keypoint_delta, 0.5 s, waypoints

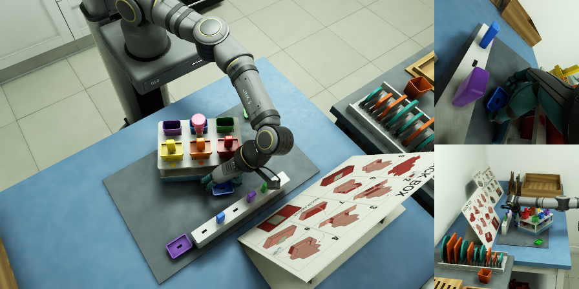R 28 744 302, -1 100 0, -99 -1 -17, 64, tips 12 1 105, 18 78 105, 3 78 106. Base. Camera 785, 1 87 50, 100 -2 0

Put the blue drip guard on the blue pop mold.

R500500501495500499504500501t500501500i500500500m500500500 B500500500
